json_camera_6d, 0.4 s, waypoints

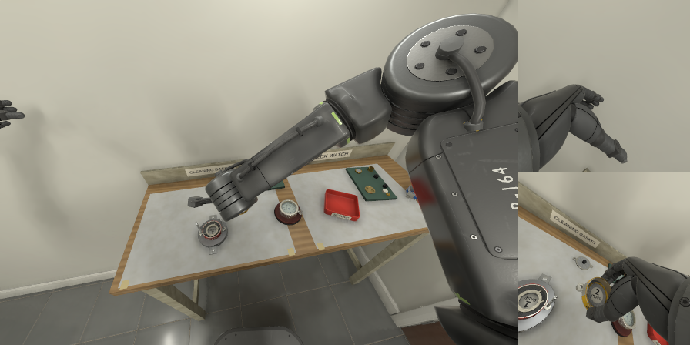R -57 86 488, -4 68 73, 8 -73 68, 52, tips 13 8 105, 17 72 105, 4 72 106, -11 66 102, -23 68 92. L -514 -129 358, 55 -40 74, 83 36 -42, 81, tips 13 10 103, 18 -89 104, 3 -90 105, -11 -90 102, -24 -88 86. Base. Camera 521, 0 -72 -69
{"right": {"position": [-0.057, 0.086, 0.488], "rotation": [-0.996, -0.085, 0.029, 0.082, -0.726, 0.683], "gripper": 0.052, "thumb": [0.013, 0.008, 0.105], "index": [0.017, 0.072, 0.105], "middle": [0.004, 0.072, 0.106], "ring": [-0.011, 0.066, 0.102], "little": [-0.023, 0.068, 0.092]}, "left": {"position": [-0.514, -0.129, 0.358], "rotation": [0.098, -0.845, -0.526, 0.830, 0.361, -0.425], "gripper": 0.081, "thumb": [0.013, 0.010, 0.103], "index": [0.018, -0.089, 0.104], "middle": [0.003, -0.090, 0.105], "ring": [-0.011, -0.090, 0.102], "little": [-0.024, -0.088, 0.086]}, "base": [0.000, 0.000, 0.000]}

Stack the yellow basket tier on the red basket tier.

{"right": {"position": [-0.086, 0.104, 0.483], "rotation": [-0.997, -0.057, 0.056, 0.080, -0.689, 0.721], "gripper": 0.037, "thumb": [0.013, 0.024, 0.103], "index": [0.017, 0.063, 0.105], "middle": [0.003, 0.066, 0.105], "ring": [-0.011, 0.066, 0.102], "little": [-0.023, 0.068, 0.092]}, "left": {"position": [-0.514, -0.129, 0.358], "rotation": [0.098, -0.844, -0.527, 0.830, 0.362, -0.425], "gripper": 0.081, "thumb": [0.013, 0.010, 0.103], "index": [0.018, -0.089, 0.104], "middle": [0.003, -0.089, 0.105], "ring": [-0.011, -0.090, 0.102], "little": [-0.024, -0.088, 0.086]}, "base": [0.000, 0.000, 0.000]}
